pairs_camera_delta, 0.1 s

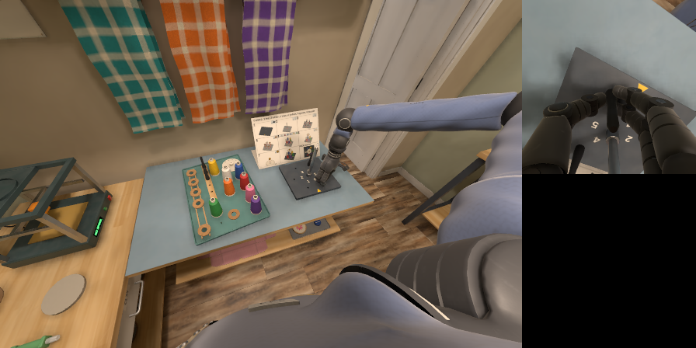R 343 33 948, 0 69 73, -74 49 -46, 6, tips 0 -15 175, 15 15 177, -15 11 176. Base. Camera 764, 0 -68 -73

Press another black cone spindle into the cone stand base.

position x=+0 y=-2 z=+0 rotation rx=+0.0 ry=+0.1 rz=-0.1 grip=-6 thumb thumb_x=+0 thumb_y=+20 thumb_z=-9 index index_x=+0 index_y=-17 index_z=-6 middle middle_x=+0 middle_y=-15 middle_z=-6 | base forward=+0 left=+0 turn_left=+0.0
